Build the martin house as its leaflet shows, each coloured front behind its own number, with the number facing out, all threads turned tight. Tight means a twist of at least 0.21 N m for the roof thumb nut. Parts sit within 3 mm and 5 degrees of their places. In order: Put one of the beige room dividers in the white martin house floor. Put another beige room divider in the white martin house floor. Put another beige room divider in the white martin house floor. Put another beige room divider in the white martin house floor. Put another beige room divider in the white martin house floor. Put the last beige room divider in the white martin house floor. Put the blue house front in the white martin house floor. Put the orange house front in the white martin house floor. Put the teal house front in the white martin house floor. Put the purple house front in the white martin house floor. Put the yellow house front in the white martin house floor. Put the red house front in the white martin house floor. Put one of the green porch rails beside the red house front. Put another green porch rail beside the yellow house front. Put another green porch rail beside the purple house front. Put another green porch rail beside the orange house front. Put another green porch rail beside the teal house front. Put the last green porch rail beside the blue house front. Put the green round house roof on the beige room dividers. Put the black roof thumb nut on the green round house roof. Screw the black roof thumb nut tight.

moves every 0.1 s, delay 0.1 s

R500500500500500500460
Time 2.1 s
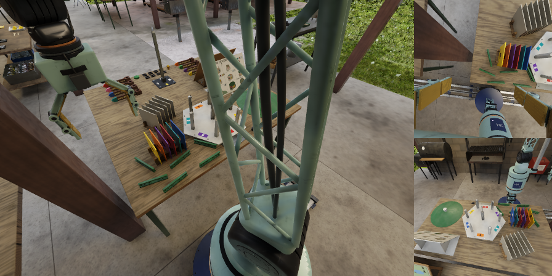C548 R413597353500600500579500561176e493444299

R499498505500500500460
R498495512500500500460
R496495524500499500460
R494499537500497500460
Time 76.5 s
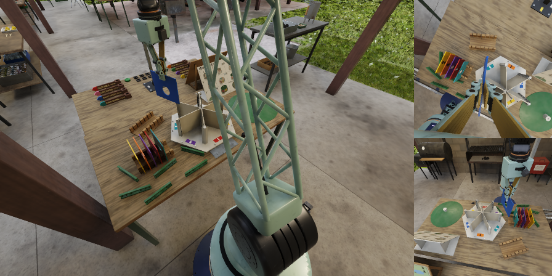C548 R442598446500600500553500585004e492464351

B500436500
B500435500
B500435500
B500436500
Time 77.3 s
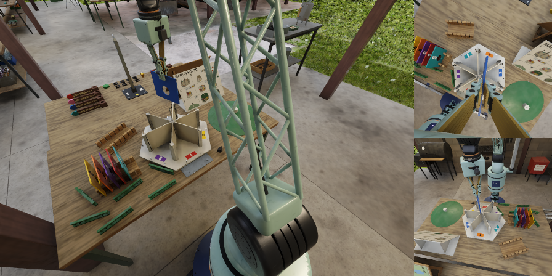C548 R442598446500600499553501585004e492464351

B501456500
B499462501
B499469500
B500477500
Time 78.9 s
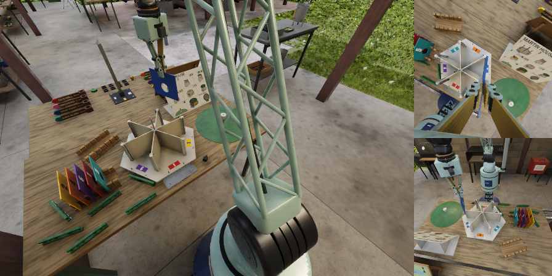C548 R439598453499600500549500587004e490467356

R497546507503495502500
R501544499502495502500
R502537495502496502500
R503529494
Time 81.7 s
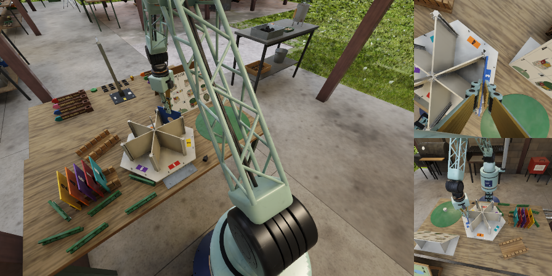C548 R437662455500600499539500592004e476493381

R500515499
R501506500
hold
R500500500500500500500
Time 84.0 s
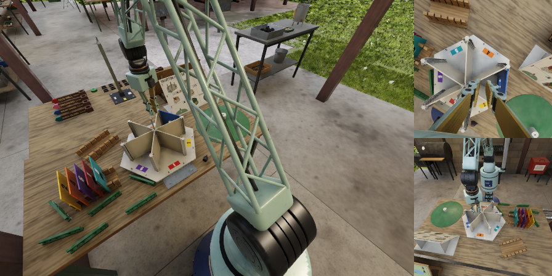C548 R418647435501600501546499589018e467482364

R465502461499506501500
R466503462499506501500
R465504462499506501500
R465505461498506501500
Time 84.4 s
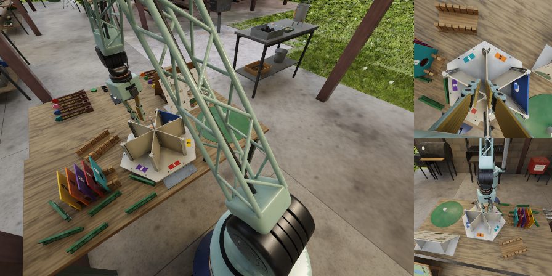C548 R402648418501600501554498584018e458481354

R466505461498506501500
R466505462499506501500
R466504461499506501500
R466504461499506501500
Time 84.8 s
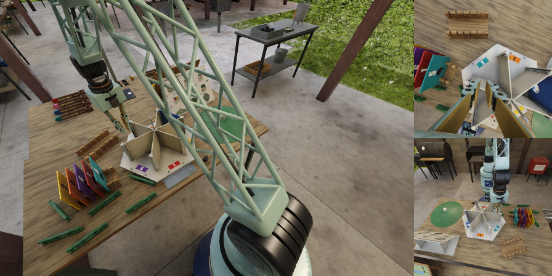C548 R387650400501600501562499579018e449481345

R466504462499506501500
R465504461499506501500
R465504461499506501500
R466505461499506501500
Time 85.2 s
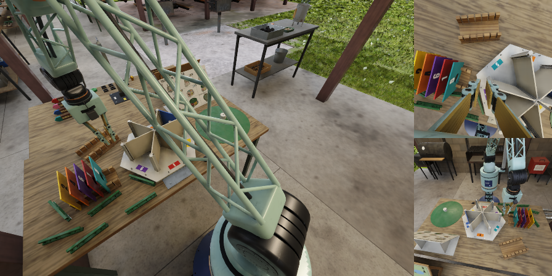C548 R372652383501600501569498572018e439483336

R466505461499505501500
R466505461499505501500
R466505461499505502500
R465506461499505502500
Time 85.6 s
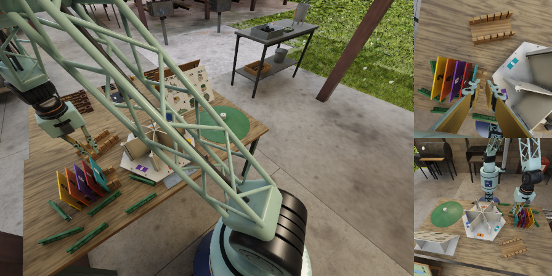C548 R357654366502600501575498566018e430486326

R466507462499504501500
R468509463499503501500
R473509468499503502500
R479510474
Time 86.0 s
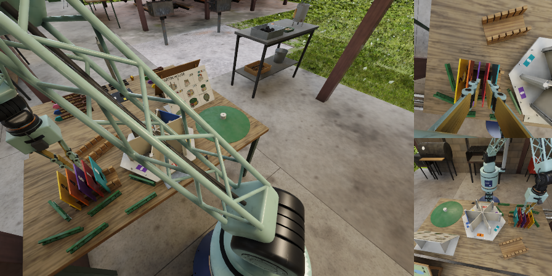C548 R342657349502600501579498561018e420491317

R485510482
R492507489
R497504495
R499503498
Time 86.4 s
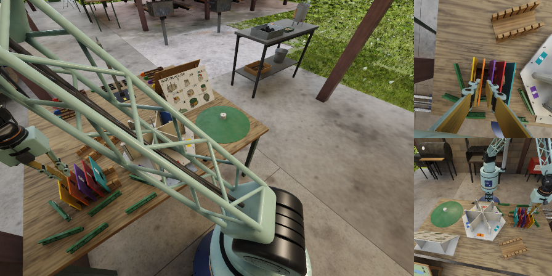C548 R335661340501600501580499560018e415495312

R500501500499500500500
R500500500
hold
hold
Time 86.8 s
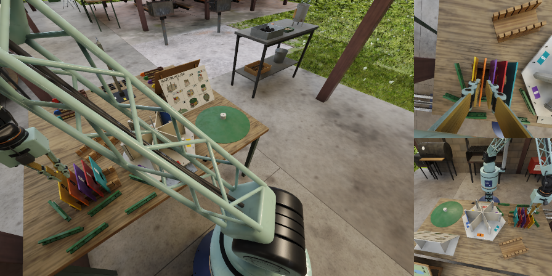C548 R334661339501600500580499560018e415495312

hold
R500508499
R501517498500499501500
R500524498
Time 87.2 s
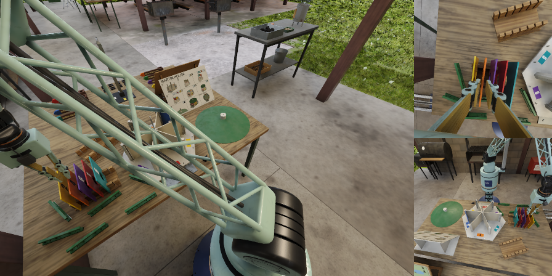C548 R334664339500600500580500560018e414496312

R500523499
R500519500
R501512500
R500504500
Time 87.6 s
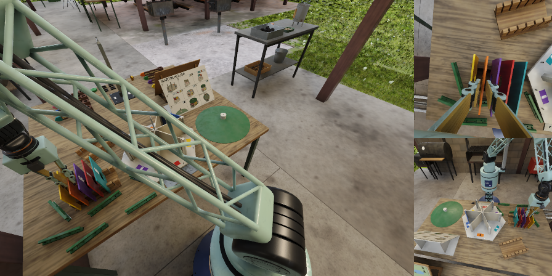C548 R335673339500600500580500560018e410501313

hold
hold
R500500500500500500482
hold
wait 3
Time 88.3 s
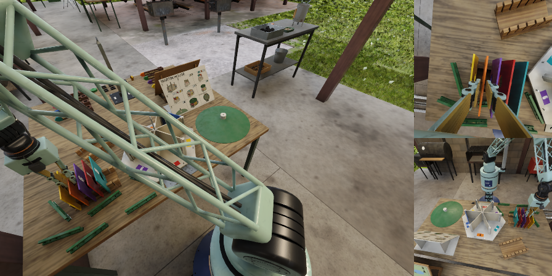C548 R335674339500600500580500560018e410502314

hold
hold
hold
hold
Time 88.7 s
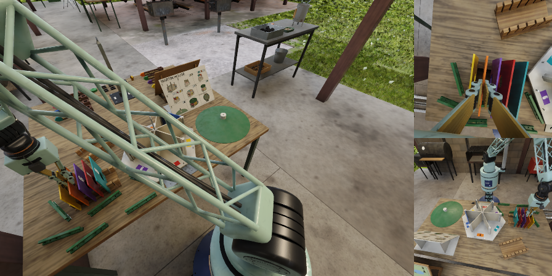C548 R335674339500600500580500560004e410502314

hold
R500490500
R500478500
R500463500
R500454500
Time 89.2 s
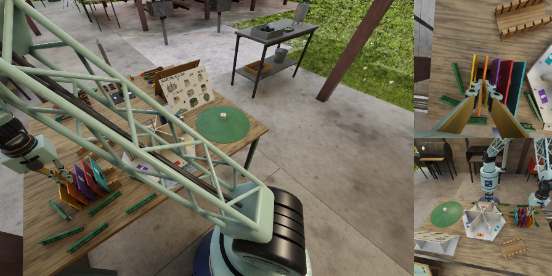C548 R334669339499600500580500560004e412499313

R499447501500498499500
R499446503500496499500
R499447507499494499500
R500449513499493500500
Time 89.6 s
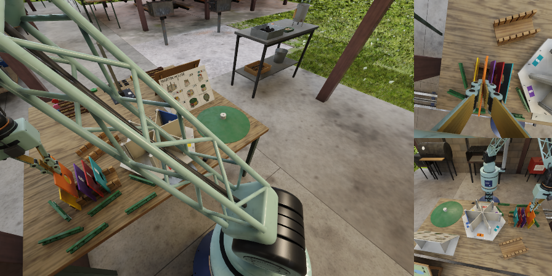C548 R334647339499600501578500563004e421487310

R504457522500491500500
R510467531500489500500
R516478538500488499500
R519486542500486500500
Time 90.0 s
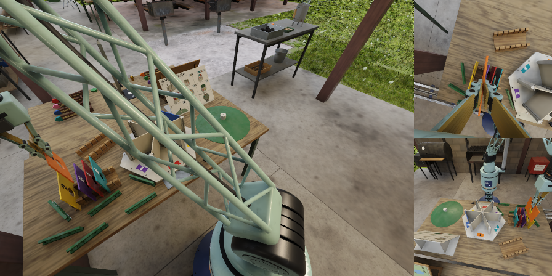C548 R336628348499600500568501573004e430480312

R521493541501485500500
R523495540502484500500
R523497539502484500500
R523498538501484500500
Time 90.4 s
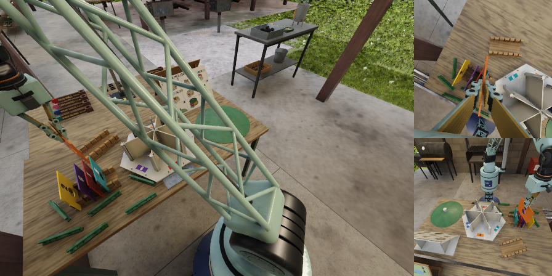C548 R345624366498600499550502587004e437478321

R523499536501483500500
R523499536501483500500
R523499536502484500500
R523500535501484500500
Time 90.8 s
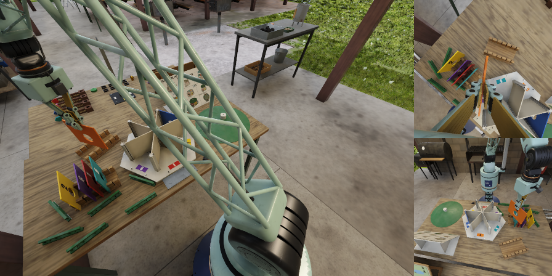C548 R355623383497600499525502597004e443477330

R524500534501483500500
R524500535501483500500
R524500536501484500500
R524499536501484500500
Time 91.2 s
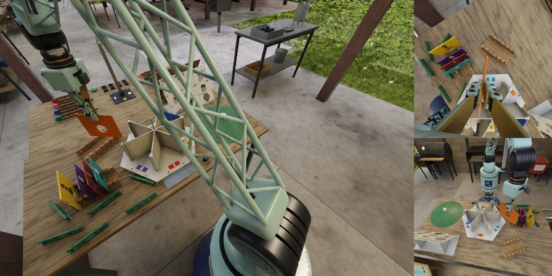C548 R366623398496600499500501600004e449477338

R524500536501484500500
R524499536501484500500
R525500538501484500500
R525500539501484500500
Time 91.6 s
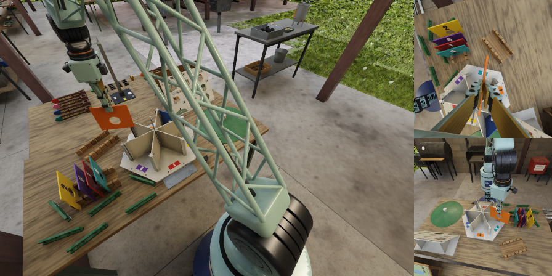C548 R377623414496600498475501597004e454478346

R525500540501485500500
R526500540501486500500
R526502541501486500500
R524504541501488500500
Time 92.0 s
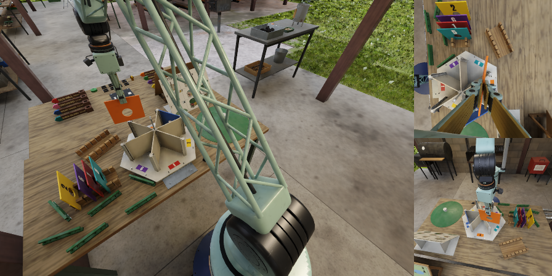C548 R388623432496600496452501588004e460481357

R518507536501492500500
R514509529501495500500
R508508519502497500500
R504506510
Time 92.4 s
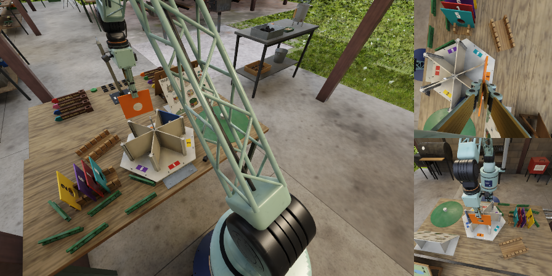C548 R397625447496600495440502580004e463488367

R501504504
hold
hold
hold
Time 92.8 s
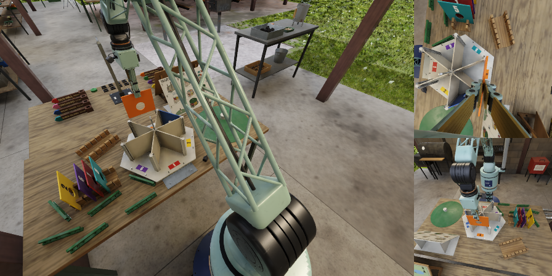C548 R398627450496600497439500580004e463489369

hold
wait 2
R500503501
R499505502500500499500
R499506502
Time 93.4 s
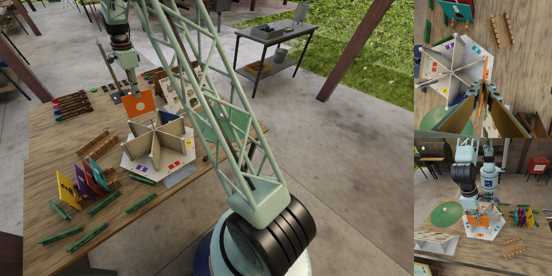C548 R397628451496600497440500580004e463489369

R500505500
R502505501
R502505502
R502506501
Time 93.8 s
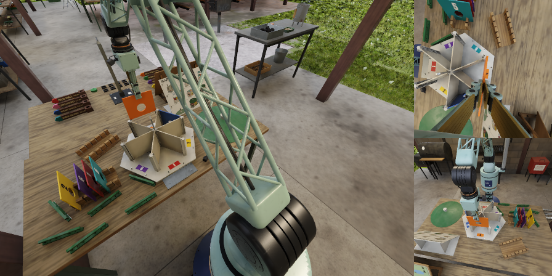C548 R398631451497600497439501580004e462490370

R501508500
R498515499501500498500
R496522498502500497500
R496533497503500496500
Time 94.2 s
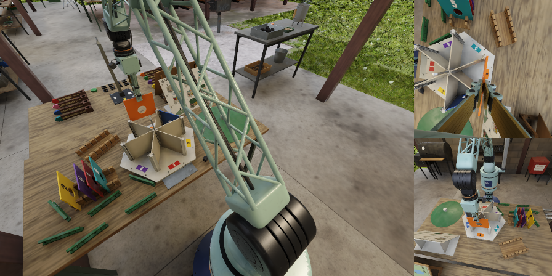C548 R397636451497600497439501580004e461492371

R497539497503500497500
R498545498
R499545499
R500540499
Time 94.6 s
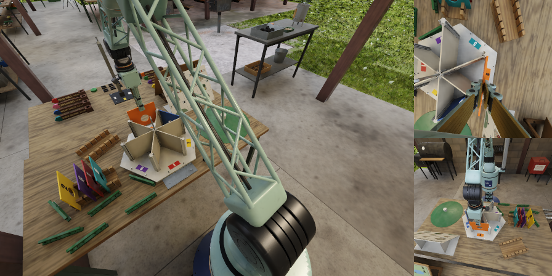C548 R396654450502600500440501580004e454499374

R501535500
R501525500
R500515500
R500506500
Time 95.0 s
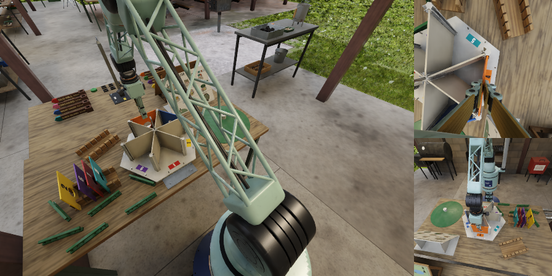C548 R396668450501600500439501580004e451507378

hold
hold
R500501500499500500512
hold
hold
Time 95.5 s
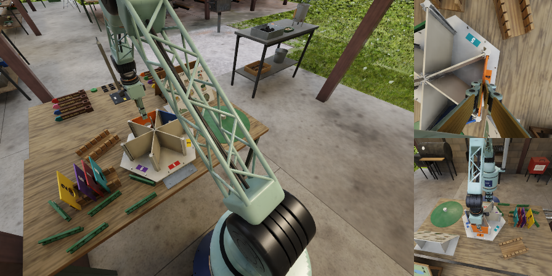C548 R396668450501600500440501580004e451508379

hold
hold
hold
R500495500
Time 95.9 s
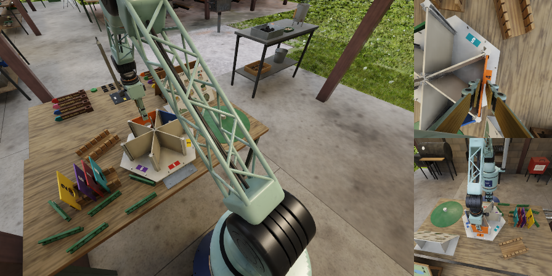C548 R396669450501600499440501580018e451508379

R500486500
R498476498500501500500
R495469494500504500500
R490469484500507500500
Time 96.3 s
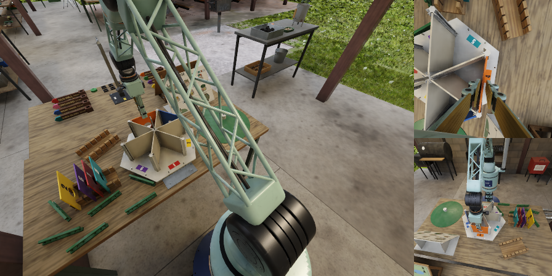C548 R396663450501600499440501580018e452505377

R483473472500511500500
R478482463500516500500
R478489458499519499500
R479494457499521499500
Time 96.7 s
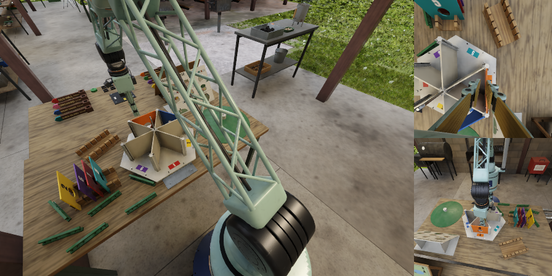C548 R389652439500600500455500589018e451496367

R480498456499522500500
R481500456499523500500
R482501457499524500500
R482504458499524500500
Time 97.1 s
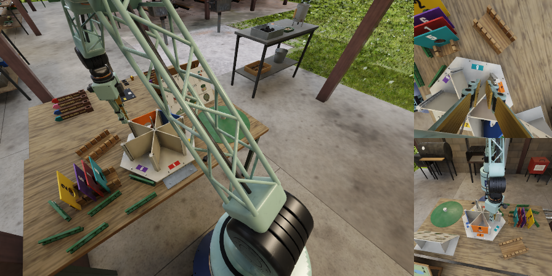C548 R380650420500600501487499599018e446490356

R483503457499524500500
R483503457499524501500
R484505457498524501500
R484506457498523500500
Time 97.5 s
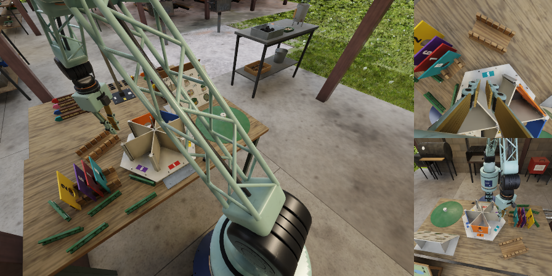C548 R373651400500600501524499597018e441487345

R483506457499523500500
R483506456499523500500
R483507456499521501500
R483509456499520501500
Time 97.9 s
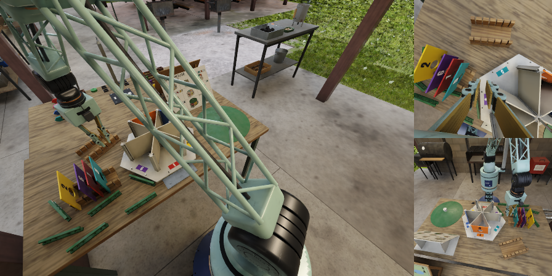C548 R365654381501600501557499582018e435486335

R484509456499518501500
R485509461498514500500
R488510468498510500500
R492509478499505501500
